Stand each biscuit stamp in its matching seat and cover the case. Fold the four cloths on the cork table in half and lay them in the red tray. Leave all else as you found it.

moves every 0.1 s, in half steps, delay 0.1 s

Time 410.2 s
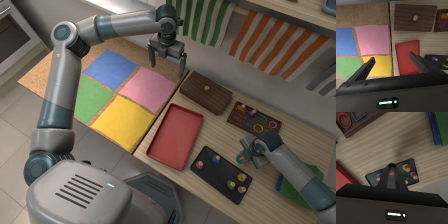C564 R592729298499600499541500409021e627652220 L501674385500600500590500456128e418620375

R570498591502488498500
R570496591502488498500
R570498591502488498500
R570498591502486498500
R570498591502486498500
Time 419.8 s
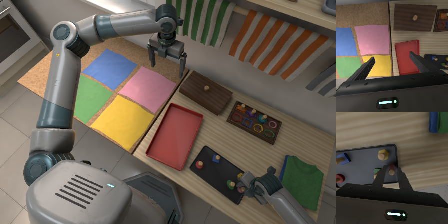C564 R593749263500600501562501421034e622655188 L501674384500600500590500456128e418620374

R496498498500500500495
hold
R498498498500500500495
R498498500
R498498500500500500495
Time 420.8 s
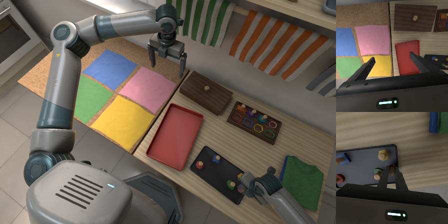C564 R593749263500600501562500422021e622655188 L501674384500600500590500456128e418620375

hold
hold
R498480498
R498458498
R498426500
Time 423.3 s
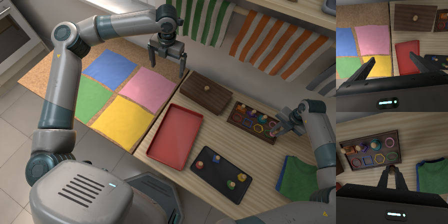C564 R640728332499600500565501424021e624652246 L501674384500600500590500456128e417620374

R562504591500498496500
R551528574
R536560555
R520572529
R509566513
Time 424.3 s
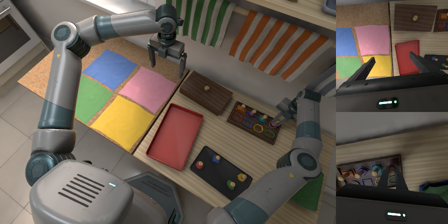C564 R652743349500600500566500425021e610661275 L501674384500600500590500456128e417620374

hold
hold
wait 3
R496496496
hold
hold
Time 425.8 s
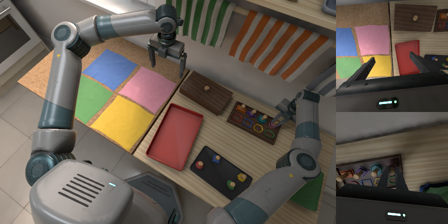C564 R652744349500600500566500425021e610662275 L501674384500600500590500456128e417620374

R496506498
R496504498
R496504498
R496504498
R496504498
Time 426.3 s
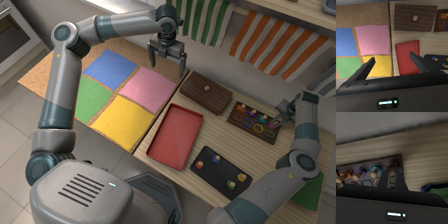C564 R652746349500600501565501424021e611663275 L501674384500600500590500456128e417620374

R496504498
hold
hold
R496496498
hold
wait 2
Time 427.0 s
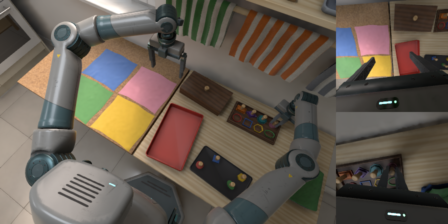C564 R652747349500600501565500424021e610664275 L501674384500600500590500456128e417620374

hold
hold
R496498498500500500523
hold
hold
R496496498
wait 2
R498478498e491488513 Le504496502
R496458496
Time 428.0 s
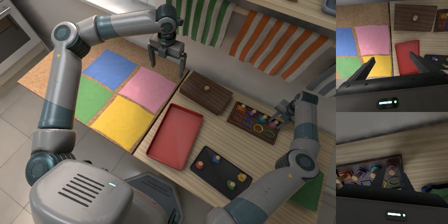C564 R651747349500600500565501424044e610664275 L501674384500600500590500456128e417620374

R489428487
R478416474500504500500
R459426455500510500500
R440452436500516500500
R428478419498518500500
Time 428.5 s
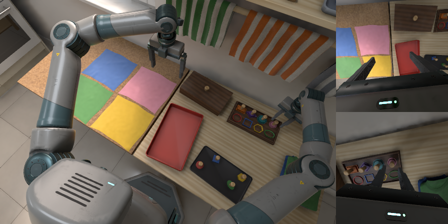C564 R649734346500600501564500423044e616656267 L501674384500600500590500456128e417619375

R420490412500520502500
R418494410500520502500
R416496408500522502500
R416498408498522502500
R416498408498522504500
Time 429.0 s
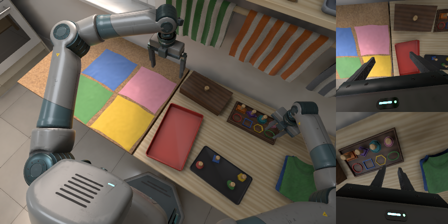C564 R633731328501600501552500415044e624653243 L501674384500600500590500456128e417619375

R416498410498520504500e511492425
R416498410500520504500
R416498410498520502500
R416498410498522502500
R416498410498522502500
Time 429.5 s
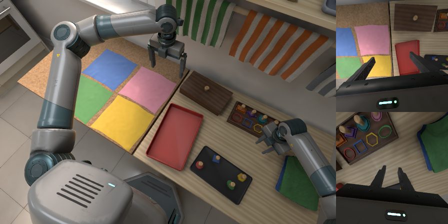C564 R616731309501600501538500408044e627652225 L501674384500600500590500456128e417620374

R418500410498522502500
R418500408498520502500
R418500408500520502500
R416498410500520502500e494498445
R416498410500522502500e494494447
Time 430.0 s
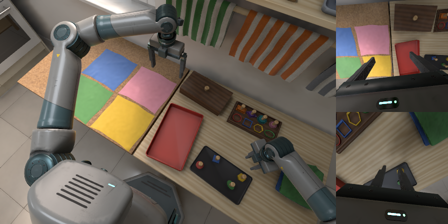C564 R600731290501600500524500403044e627653210 L501674384500600500590500456128e417620374

R418502412498522502500
R420514414498522502500
R435540429498516502500
R454568449500510502500
R474574470
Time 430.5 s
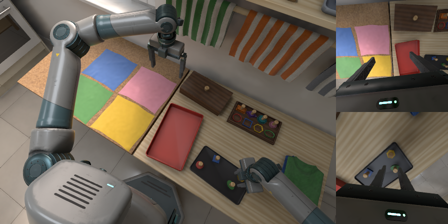C564 R583734272501600500508500400044e625653200 L501674384500600500590500456128e417619375

R487562485
R494542498
R496530500
R496520500
R498512498
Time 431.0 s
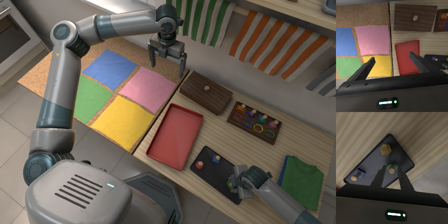C564 R580747269500600500506500400044e625657200 L501674384500600500590500456128e417619375

hold
hold
R498500500
hold
hold
hold
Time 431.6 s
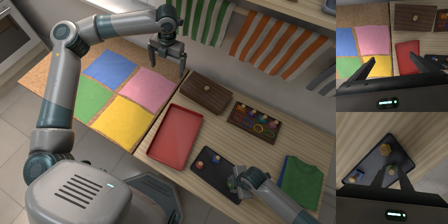C564 R580749269500600500506500400044e625658200 L501674384500600500590500456128e417619375

hold
hold
R498498502
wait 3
R498498500500500500495
hold
R498498500500500500495
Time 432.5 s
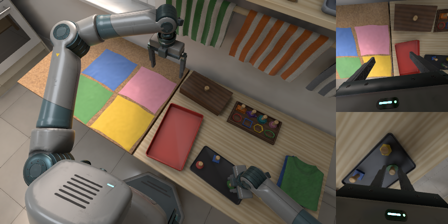C564 R580749269500600500506500400042e625658201 L501674384500600500590500456128e417619375

R498498500500500500495
R498498500500500498495
R498498498500500498495
R498498498500500500495
R498498498500500500495
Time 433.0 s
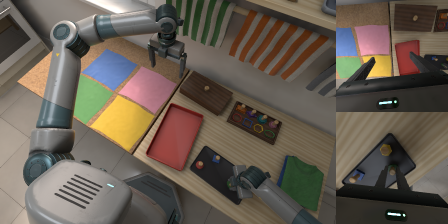C564 R580749269500600500506500400029e625658201 L501674384500600500590500456128e417619375

R498498500500500500495
R498498500500500500495
R498498500500500500495
hold
R498498500500500500495
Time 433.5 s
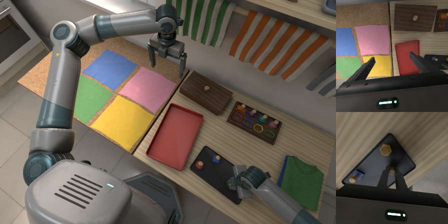C564 R580749269500600500506500400021e625658201 L501674384500600500590500456128e417619375

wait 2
R498480498
R498458498
R498426498
R502406502
R517406519500494500500
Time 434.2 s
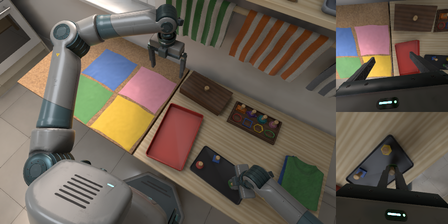C564 R581741269500600500506500400021e625656199 L501674384500600500590500456128e417619375

R535422541498488500500e507472521
R558450562498482500500
R571474577498478498500
R578490584500476498500
R578496586502474498500
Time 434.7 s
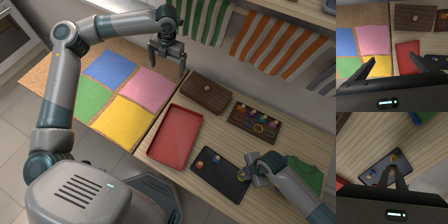C564 R591729280499600499517499401021e626651202 L501674384500600500590500456128e417619375

R580496584502474498500
R580498584502474498500
R580498586502474498500e503498570
R580498586502476498500e503494570
R580496586502476496500
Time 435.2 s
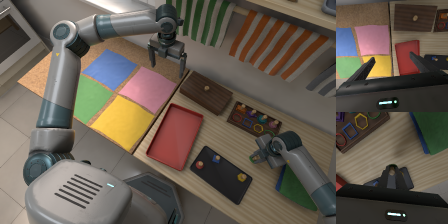C564 R608729298499600499536500407021e627652215 L501674384500600500590500456128e417619375

R580496586502474496500
R582494586502474496500
R580496586500474498500
R580498586500474498500
R580498586500474498500
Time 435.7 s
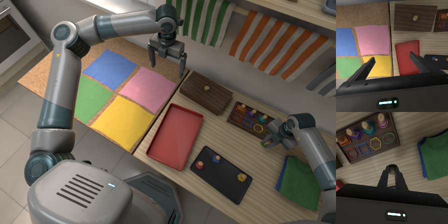C564 R626728317499600499552500415021e627651230 L501674384500600500590500456128e417620374

R580500584502474496500
R576508582502476496500
R562536565502480496500
R543564545
R523572522
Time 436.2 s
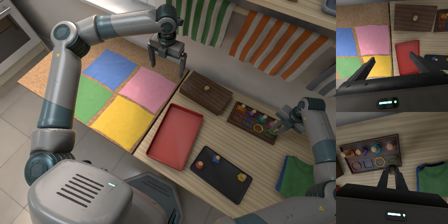C564 R641731334499600500566500425021e623653250 L501674384500600500590500456128e417619374

R509560509
R500540500500498498500
R498526498
R496518498
R496512500
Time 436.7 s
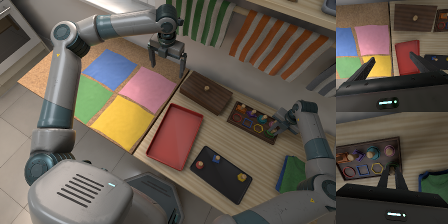C564 R644742336500600500568500427021e621659254 L501674384500600500590500456128e417619374

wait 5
R498496498
hold
hold
hold
R498498498
R498500498502500500500
R498502496
R498504498
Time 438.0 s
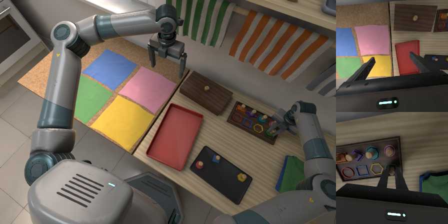C564 R644744336500600500568500427021e621660255 L501674384500600500590500456128e417619374

R498506498
R498506498
R496506498
R496506498
R498506498
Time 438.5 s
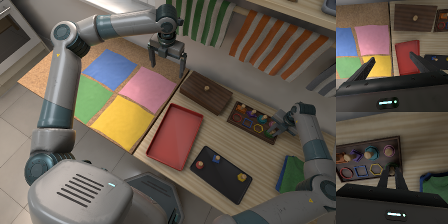C564 R644746335500600500568500427021e621661254 L501674384500600500590500456128e417619374

R498504500
R498502500
hold
hold
R496502500500500500523
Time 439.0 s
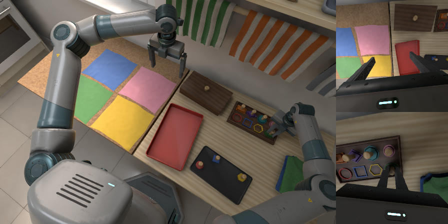C564 R644747335500600500568500427021e620661254 L501674384500600500590500456128e417619374

hold
hold
R498496498
hold
hold
hold
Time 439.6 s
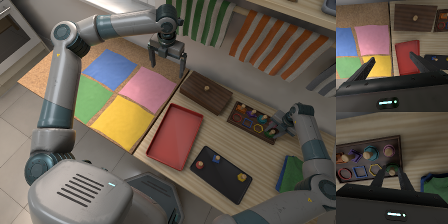C564 R644747335500600500568500427044e620662254 L501674384500600500590500456128e417619374

hold
R498480500
R496460498
R491428491
R481412481
R463422457500498500500
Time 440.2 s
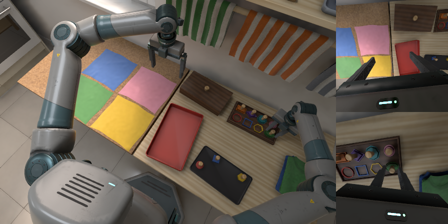C564 R643742335500600500568500427044e621659253 L501674384500600500590500456128e417619374

R443448434
R430476417
R424490410500498502500
R422496410
R420498408
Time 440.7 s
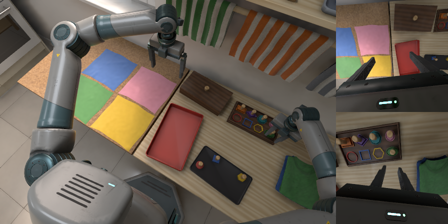C564 R633732322501600501569500427044e626654237 L501674384500600500590500456128e417619374

R420498408498498502500e507492424
R420500408
R420500408498498502500
R420498408498498502500
R420498408
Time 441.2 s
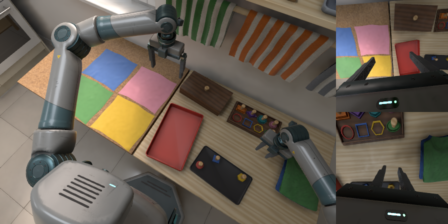C564 R617731303501600501570500428044e627653219 L501674384500600500590500456128e418620374

R420500408498496502500
R422506410e492496437
R426516415
R439544431
R455570451
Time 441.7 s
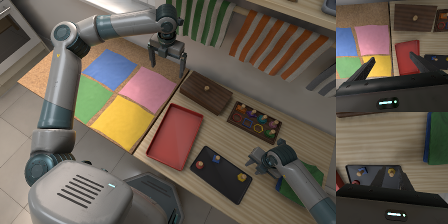C564 R601732284501600501571500430044e626653204 L501673384500600500590500456128e418619374

R476574472
R489558487
R494540496
R496528500
R498520500
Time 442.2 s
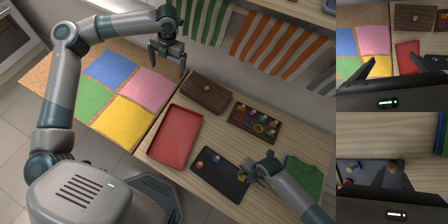C564 R595745278500600500571500430044e625656201 L501674384500600500590500456128e417619375

R498512500
hold
hold
hold
R498498498500500500495
hold
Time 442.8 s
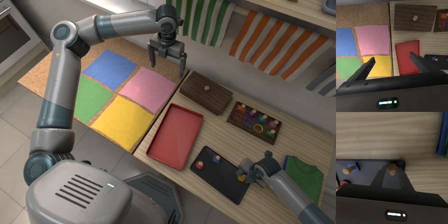C564 R595749278500600500571500430044e625657202 L501674384500600500590500456128e417619375

hold
R498498500500500500495
hold
R498498500500500500495
hold
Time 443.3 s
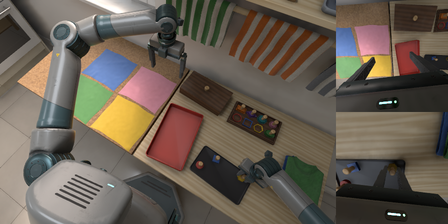C564 R596749278500600500571500430034e625657202 L501674384500600500590500456128e417619375

R498498498500500500495
hold
R498498500500500500495
hold
R496498500500500500495
